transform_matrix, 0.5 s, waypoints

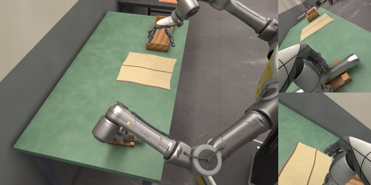R 640 65 225, 0 0 -100, 100 0 0, 104, tips 9 -10 133, 25 112 135, 7 113 135, -11 113 131. L 610 532 31, -4 -5 -100, -29 96 -3, 42, tips 14 -22 135, 25 -79 136, 6 -80 135, -11 -80 131. Base. Camera 288 1028 894, 31 -63 -71, -90 -44 0
right matrix: 0.000 1.000 -0.002 0.640 1.000 0.000 -0.002 0.065 -0.002 -0.002 -1.000 0.225; gripper: 0.104; thumb: 0.009 -0.010 0.133; index: 0.025 0.112 0.135; middle: 0.007 0.113 0.135; ring: -0.011 0.113 0.131
left matrix: -0.956 -0.289 -0.041 0.610 -0.287 0.957 -0.047 0.532 0.053 -0.033 -0.998 0.031; gripper: 0.042; thumb: 0.014 -0.022 0.135; index: 0.025 -0.079 0.136; middle: 0.006 -0.080 0.135; ring: -0.011 -0.080 0.131
base: 0.000 0.000 0.000

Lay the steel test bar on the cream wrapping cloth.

right matrix: 0.000 1.000 -0.002 0.640 1.000 0.000 -0.002 0.065 -0.002 -0.001 -1.000 0.225
left matrix: -0.956 -0.290 -0.042 0.610 -0.288 0.957 -0.047 0.532 0.053 -0.033 -0.998 0.022; thumb: 0.014 -0.022 0.134; middle: 0.006 -0.079 0.135
